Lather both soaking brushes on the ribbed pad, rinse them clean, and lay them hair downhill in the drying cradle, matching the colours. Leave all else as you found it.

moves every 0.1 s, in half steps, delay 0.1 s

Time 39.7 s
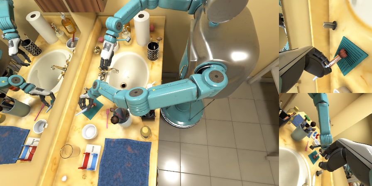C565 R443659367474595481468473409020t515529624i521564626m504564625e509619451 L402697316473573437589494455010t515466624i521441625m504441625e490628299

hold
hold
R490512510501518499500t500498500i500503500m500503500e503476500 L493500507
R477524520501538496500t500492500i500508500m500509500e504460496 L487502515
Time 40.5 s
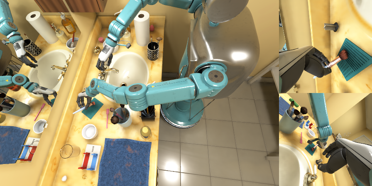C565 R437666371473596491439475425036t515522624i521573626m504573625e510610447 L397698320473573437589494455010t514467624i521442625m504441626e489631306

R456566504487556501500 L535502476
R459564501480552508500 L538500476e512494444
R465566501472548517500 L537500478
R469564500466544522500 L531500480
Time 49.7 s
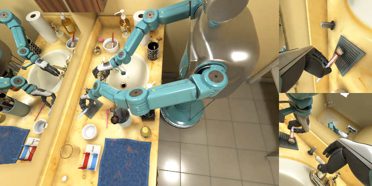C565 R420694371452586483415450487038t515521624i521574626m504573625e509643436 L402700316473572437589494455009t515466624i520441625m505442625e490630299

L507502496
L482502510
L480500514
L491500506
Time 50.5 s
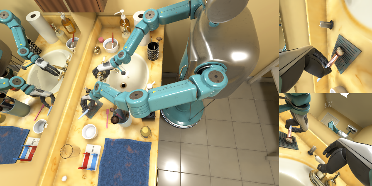C565 R420694371452586483415450487038t515521624i521574626m504573625e509643436 L403700315473573437589494455009t515466624i520441625m505442625e490630297

L463500525
L467502521
L493500504
L521500487
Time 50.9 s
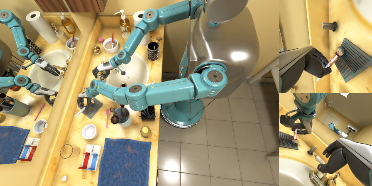C565 R420694371452586484415450487038t515521624i521574626m504573625e509643436 L396700319473573437589494455009t515466624i520441625m505442625e489634307

L537500478e506472449
L538502476e509474452
L537500478
L531500480
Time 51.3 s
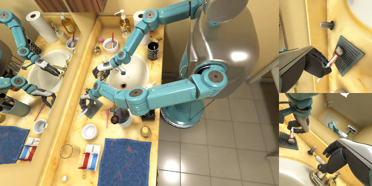C565 R420694371452586483415450487038t515521624i521574626m504573625e509643436 L402700316473572437589494455009t515466624i520441625m505442625e490630299

L507502496e506508486
L479502513e496522518
L465502521e490522541
L463500522
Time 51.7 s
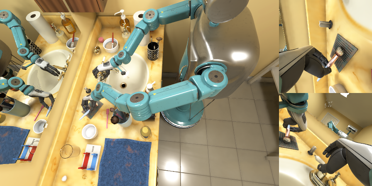C565 R420694371452586483415450487038t515521624i521574626m504573625e509643436 L404700315473573437589494455009t515466624i520441625m505442625e491631296

L463500522
L467500518
L493500504
L520500489
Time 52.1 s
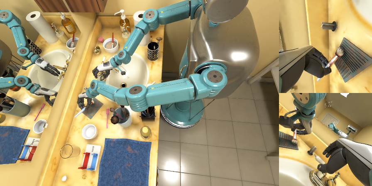C565 R420694371452586483415450487038t515521624i521574626m504573625e509643436 L396700319473573437589494455009t514466624i520441625m505442625e489635307

L535500476
L538500476
L537502478
L531502480e510480465
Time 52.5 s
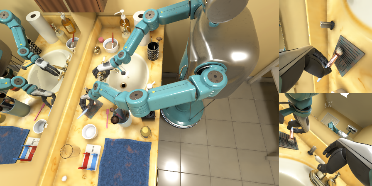C565 R420694371452586483415450487038t515521624i521574626m504573625e509643436 L402700316473573437589494455009t515466624i520441625m505442625e491632298

L506500494e501492496
L479500513e493506527
L466502522
L462502524
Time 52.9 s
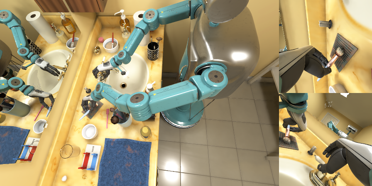C565 R420694371452586483415450487038t515521624i521574626m504573625e509643436 L404700315473573437589494455009t515466624i520441625m505442625e491631296

L463500522
L469500520
L493502504
L520500489
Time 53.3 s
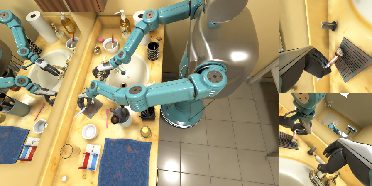C565 R420694371452586483415450487038t515521624i521574626m504573625e508643436 L396701319473573437589494455009t514466624i520442625m505442625e489635307

L535500476
L537500475
L537502478
L531500480e510480465
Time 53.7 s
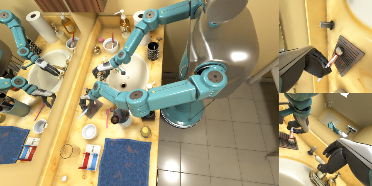C565 R420694371452586483415450487038t515521624i521574626m504573625e508643436 L402701316473573437589494455009t515466624i520441625m505442625e490632298

L507500496
L479500513
L466502522
L462502524
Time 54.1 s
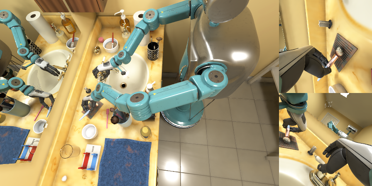C565 R420694371452586483415450487038t515521624i521574626m504573625e509643436 L404701315473573437589494455009t514466624i520442625m505442625e491631296

L463500522
L467500518
L493500504
L521502487
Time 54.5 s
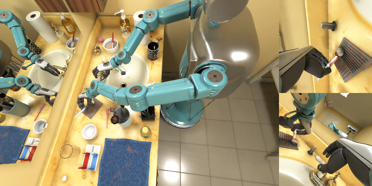C565 R420694371452586484415450487038t515521624i521574626m504573625e509643436 L396701319473573437589494455009t514466624i520442625m505441625e489635307

L535500476
L538500476
L537500478
L531502480e509484463
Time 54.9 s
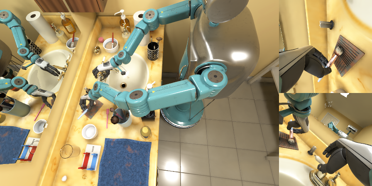C565 R420694371452586483415450487038t515521624i521574626m504573625e509643436 L402701316473573437589494455009t515466624i520441625m505442625e490632298

L506500494e500492497
L482500513
L480500514
hold
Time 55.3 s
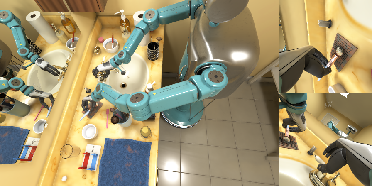C565 R420693371452586483415449487038t515521624i521574626m504573625e509643436 L404701314473573437589494455009t514466624i520442625m505442625e491631296

hold
L500500500
L496500501
L483500508
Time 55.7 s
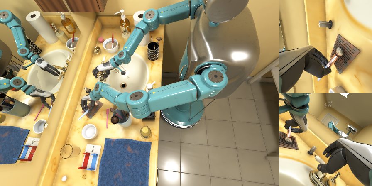C565 R420694371452586483415450487038t515521624i521574626m504573625e509643436 L403701315473573437589494455009t514466624i520442625m505442625e491631297

L470502518
L463502522
L467502521
L493500504
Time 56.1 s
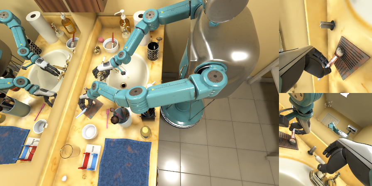C565 R420694371452586483415450487038t515521624i521574626m504573625e509643436 L398701318473573437589494455009t514466623i520442625m505441625e489634305

L521500487
L534498478t504484495i501511496m499506498
L538500476e507476448
L538500476e509476452
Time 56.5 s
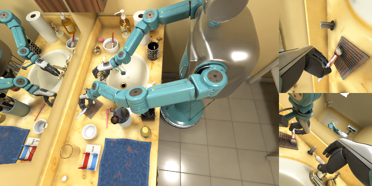C565 R420694371452586483415450487038t515521624i521574626m504573625e509643436 L400701317473573437589494455009t515466624i520441625m505442625e490633301

L533502479
R500498500 L506500494t500484494m500503498
L479500513
L465502524
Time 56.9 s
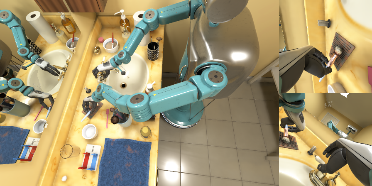C565 R420693371452586483415450487038t515521624i521574626m504573625e508643436 L405701313473573437589494455009t516466624i522441625m504443625e491630294

L462502524
L463500522
R499504499 L466500520
R487520496500504494500 L493500504
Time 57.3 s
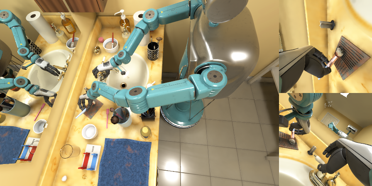C565 R420693371452586484415450487038t515521624i521574626m504573625e508643436 L398702318473573437589494455009t514466623i522442625m503441625e489634305

R480534491501506487500e509524449 L521502487t503485495m501505498
R493536487501500490500e510532468 L535500476
R513530493500492497500e508530503 L538500476
R523518503500482500500e505524537 L538500479
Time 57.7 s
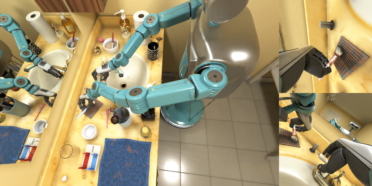C565 R417699370457589485412455488038t515521624i521574626m504573625e510647430 L400702316473573437589494455009t515466623i522441625m504442625e490633301

R525504506500472500500i500498499e504514555 L531500480
R528500509500470500500i500497499 L506502494
R525496511500472500500 L479496513
R518480510500482500500m501497499 L474472531e490488538
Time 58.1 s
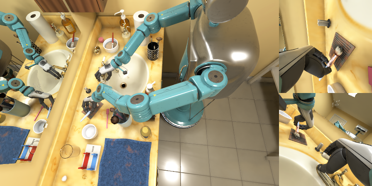C565 R423701370460589478415455473039t515521624i521574625m504575626e511651439 L405702313473573437589494455009t515466624i522442625m504442625e491631294

R514460509 L487448535500498500500
R513438518 L517444537508490503500
R511426534i500501500 L548458543517478503500
R503420548m500501500 L576484554521468504500
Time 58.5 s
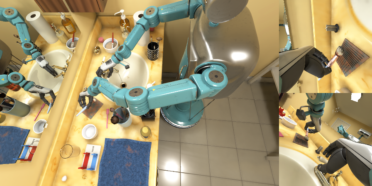C565 R426694373461589475417455467037t515521624i521573625m505573625e510645448 L403694320474574438590496458009t515466624i522441625m504442625e490627299

R495418558e504428552 L594506567523462506500e499490507
R488416565 L601524571514464506500e493502530
R487416564 L601534574503470503500e488516554
R488428556 L599546577493474501500e488530576
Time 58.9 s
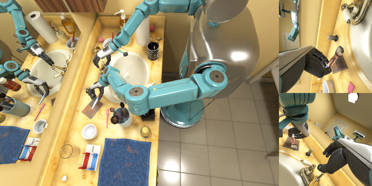C565 R426676385461589475417455467038t515521624i521573625m505573625e511631459 L422693334486581444598504481009t515466624i522441625m504442625e490624300

R490442544 L594548581489476503500e491540596
R494468525 L589548587487474507500e499550613
L581546594490470510500e512558623
L564538602497466514500e528568627
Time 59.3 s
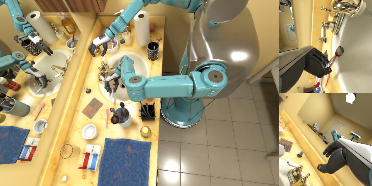C565 R424664394461589475417455467038t515521624i521573625m505574625e513620465 L442703350494577437600507499009t515466624i522441625m504442625e488632319

R500500500 L545532605503466517500e545580619
L509522586506474514500e549572598
L481512558504484510500e545550574
L477504525
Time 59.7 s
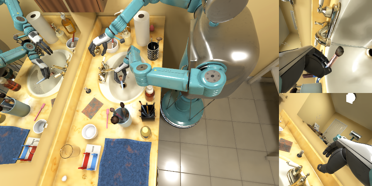C565 R424664394462589475417455467038t515521624i521573625m505574625e513620465 L452710372501577437596517523009t515466624i522441625m504442625e496647344

hold
hold
L497500500
L497500500500500500500
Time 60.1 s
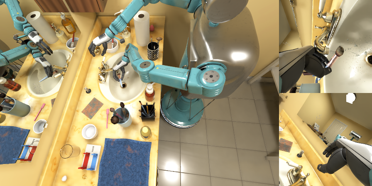C565 R424664394462589475417455467038t515521624i521573625m505574625e513620465 L449710375501578437595519525009t515466624i522441625m504442625e499650349

hold
hold
Lt503485495i499512495
hold
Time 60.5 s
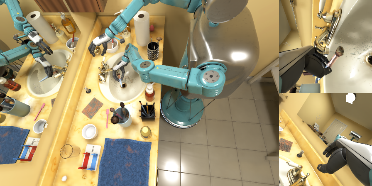C565 R424664394462589475417455467038t515521624i521573625m505574625e513620465 L449711375501578437595519526009t515466624i522441625m504442625e500650349

hold
hold
hold
hold
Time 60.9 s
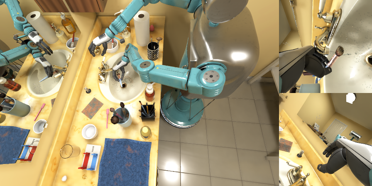C565 R424664394462589475417455467038t515521624i521573625m505574625e513620465 L449710375501578437595519525009t516466624i522442625m504442625e499650349

hold
hold
hold
hold
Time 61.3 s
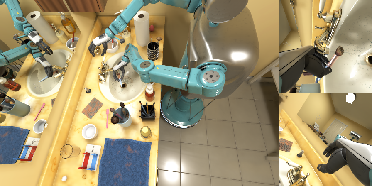C565 R424664394462589475417455467038t515521624i521573625m505574625e513620465 L449710375501578437595519525009t516466624i522442625m504442625e499650349

hold
hold
hold
hold
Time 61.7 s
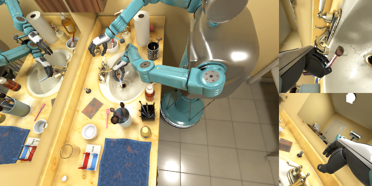C565 R424664394462589475417455467038t515521624i521573625m505574625e513620465 L449710375501578437595519525009t516466624i522442625m504442625e499650349

hold
hold
hold
hold
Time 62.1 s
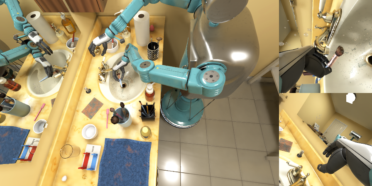C565 R424664394462589475417455467038t515521624i521573625m505574625e513620465 L449710375501578437595519525009t516466624i522442625m504442625e499650349

hold
hold
hold
hold
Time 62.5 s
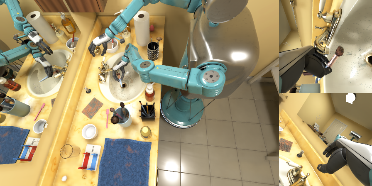C565 R424664394462589475417455467038t515521624i521573625m505574625e513620465 L449710375501578437595519525009t516466624i522442625m504442625e499650349

hold
hold
hold
hold
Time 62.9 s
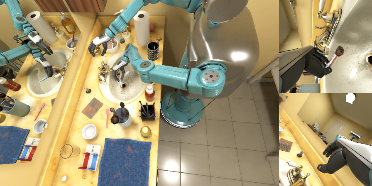C565 R424664394462589475417455467038t515521624i521573625m505574625e513620465 L449710375501578437595519525009t516466624i522442625m504442625e499650349

hold
hold
hold
hold
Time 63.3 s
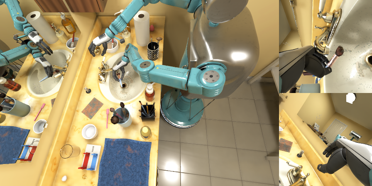C565 R424664394462589475417455467038t515521624i521573625m505574625e513620465 L449710375501578437595519525009t516466624i522442625m504442625e499650349

hold
Lt502484495i498513495m500503499
hold
hold
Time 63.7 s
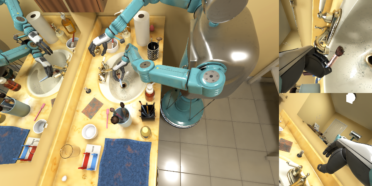C565 R424664394462589475417455467038t515521624i521573625m505574625e513620465 L449710375501578437595519525009t516466624i522442625m504442625e499650349

hold
hold
hold
hold
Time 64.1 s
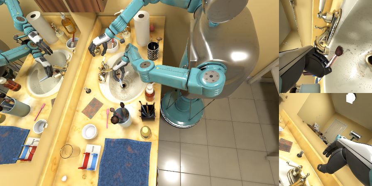C565 R424664394462589475417455467038t515521624i521573625m505574625e513620465 L449710375501578437595519525009t516466624i521441625m504442625e499650349

hold
hold
hold
hold
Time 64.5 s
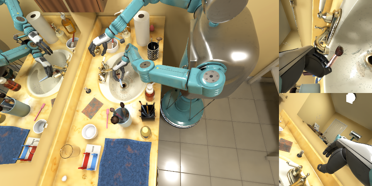C565 R424664394462589475417455467038t515521624i521573625m505574625e513620465 L449710375501578437595519525009t516466624i521441625m504442625e499650349

hold
hold
hold
hold
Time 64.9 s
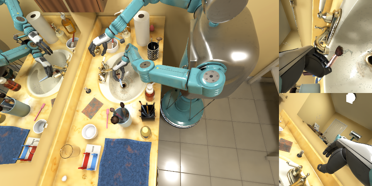C565 R424664394462589475417455467038t515521624i521573625m505574625e513620465 L449710375501578437595519525009t516466624i521441625m504442625e499650349

hold
hold
hold
hold
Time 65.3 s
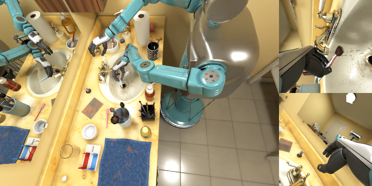C565 R424664394462589475417455467038t515521624i521573625m505574625e513620465 L449710375501578437595519525009t516466624i521441625m504442625e499650349

Lt501484495
hold
hold
hold
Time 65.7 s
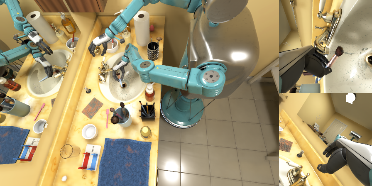C565 R424664394462589475417455467038t515521624i521573625m505574625e513620465 L449710375501578437595519525009t515466624i521441625m504442625e499650349

hold
hold
hold
hold
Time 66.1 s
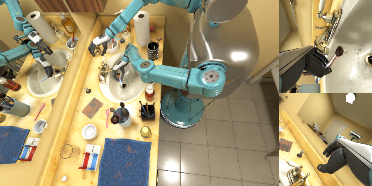C565 R424664394462589475417455467038t515521624i521573625m505574625e513620465 L449710375501578437595519525009t515466624i521441625m504442625e499650349

hold
hold
hold
hold
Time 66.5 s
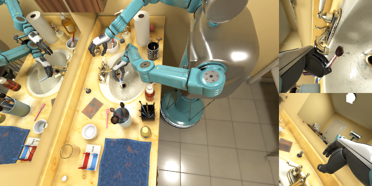C565 R424664394462589475417455467038t515521624i521573625m505574625e513620465 L449710375501578437595519525009t515466624i521441625m504442625e499650349

hold
hold
hold
hold
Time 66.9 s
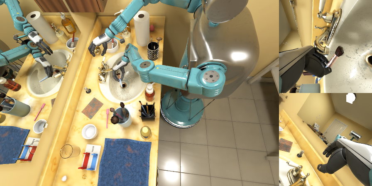C565 R424664394462589475417455467038t515521624i521573625m505574625e513620465 L449710375501578437595519525009t515466624i521441625m504442625e499650349

hold
hold
hold
hold
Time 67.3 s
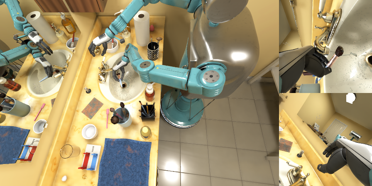C565 R424664394462589475417455467038t515521624i521573625m505574625e513620465 L449710375501578437595519525009t515466624i521441625m504442625e499650349

hold
hold
hold
hold
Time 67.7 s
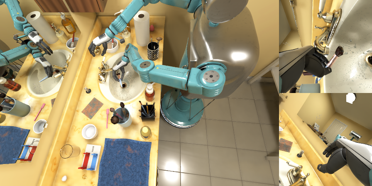C565 R424664394462589475417455467038t515521624i521573625m505574625e513620465 L449710375501578437595519525009t515466624i521441625m504442625e499650349

hold
hold
hold
hold
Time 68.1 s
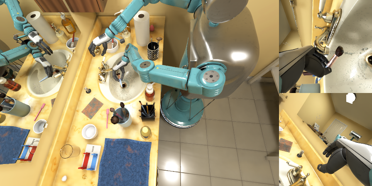C565 R424664394462589475417455467038t515521624i521573625m505574625e513620465 L449710375501578437595519525009t515466624i521441625m504442625e499650349

hold
hold
hold
hold
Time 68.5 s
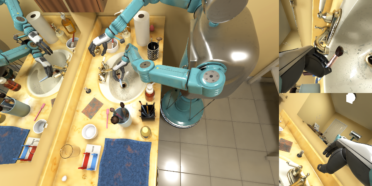C565 R424664394462589475417455467038t515521624i521573625m505574625e513620465 L449710375501578437595519525009t515466624i521441625m504442625e499650349

Lt501484494m501502500
hold
hold
hold
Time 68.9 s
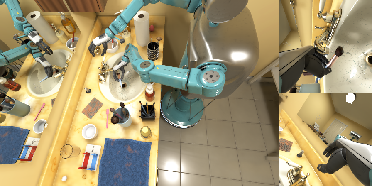C565 R424664394462589475417455467038t515521624i521573625m505574625e513620465 L449710375501578437595519525009t514465624i521441625m504441626e499650349

hold
Lt502485495m500504499
hold
hold
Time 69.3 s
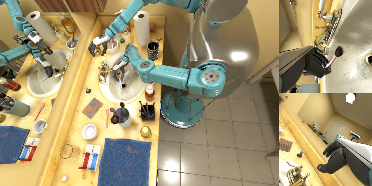C565 R424664394462589475417455467038t515521624i521573625m505574625e513620465 L449710375501578437595519525009t514465624i521441625m505441626e499650349

hold
hold
hold
hold
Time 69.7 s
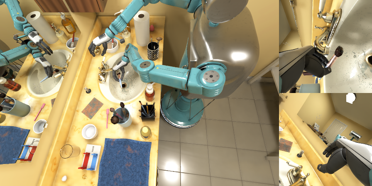C565 R424664394462589475417455467038t515521624i521573625m505574625e513620465 L449710375501578437595519525009t514466624i521441625m504441626e499650349

hold
Lt503485494
hold
hold
